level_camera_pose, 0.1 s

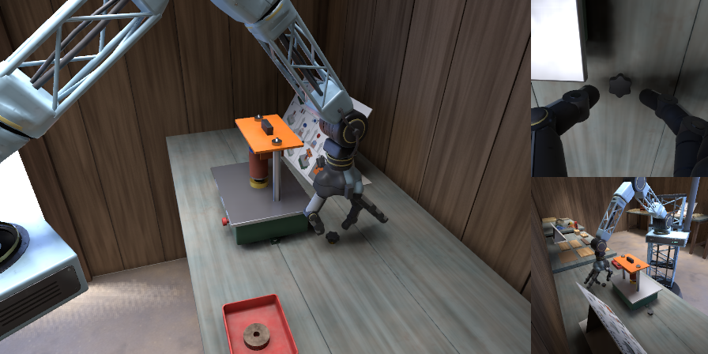R 169 606 767, 1 100 0, 96 -1 28, 49, tips 0 -37 176, 30 123 159, 0 35 179, -30 125 157. Camera 663, 0 52 86, 100 1 0
R542651442501600500596499528049t500500500i500500500m500500500r500500500

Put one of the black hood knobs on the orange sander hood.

R542653442501600500596499528049t500499500i500502498m500501500r500499500
